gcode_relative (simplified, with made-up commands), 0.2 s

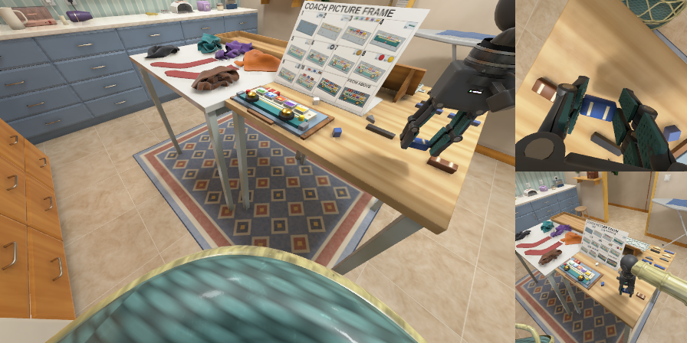R 537 -193 898, 0 0 -100, 6 100 0, 45. Base. Camera 109 28 1135, 62 26 -74, 38 -92 0

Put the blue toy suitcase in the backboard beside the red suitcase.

G91 G1 X19.2 Y33.3 Z8.9 A0.1 B0.2 C17.3 S34.8
